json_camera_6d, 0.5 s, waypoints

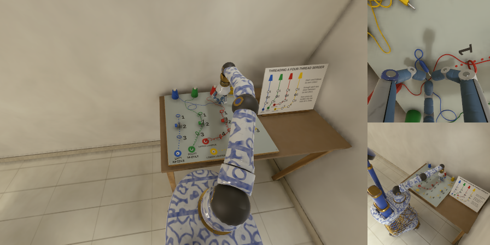R 260 -154 946, 4 57 82, -67 62 -41, 14, tips 0 -15 132, 13 7 132, -12 7 132. Base. Head -6 51. Camera 1457, 0 -62 -78
{"arm": {"position": [0.260, -0.154, 0.946], "rotation": [0.745, 0.530, -0.406, -0.667, 0.624, -0.407], "gripper": 0.014, "thumb": [0.000, -0.015, 0.132], "index": [0.013, 0.007, 0.132], "middle": [-0.012, 0.007, 0.132]}, "base": [0.000, 0.000, 0.000], "head": [-0.113, 0.897]}

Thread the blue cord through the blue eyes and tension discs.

{"arm": {"position": [0.241, -0.152, 0.952], "rotation": [0.971, 0.151, -0.185, -0.232, 0.783, -0.577], "gripper": 0.013, "thumb": [0.000, -0.015, 0.132], "index": [0.013, 0.007, 0.132], "middle": [-0.012, 0.008, 0.132]}, "base": [0.000, 0.000, 0.000], "head": [-0.111, 0.897]}
